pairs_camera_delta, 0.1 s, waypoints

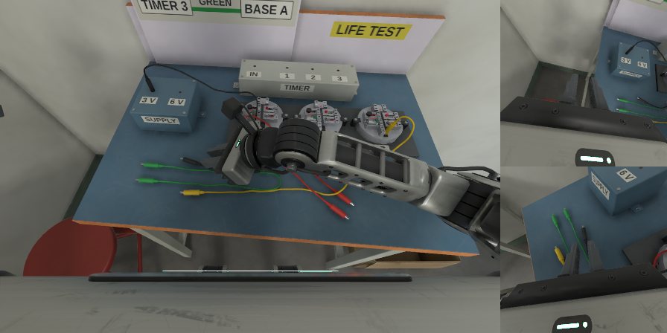R -84 -18 463, -73 7 68, 35 -81 46, 17. L -419 -88 341, 0 -32 95, 100 6 2, 22. Base. Head 0 60. Camera 452, 0 -50 -87

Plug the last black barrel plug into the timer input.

R: position x=-42 y=-5 z=+29 rotation rx=+0.1 ry=-0.2 rz=-0.4 | L: position x=+0 y=+0 z=+0 rotation rx=-0.1 ry=+0.2 rz=+0.3 | base forward=+0 left=+0 turn_left=+0.0 | head pan=-0.1 tilt=-0.1
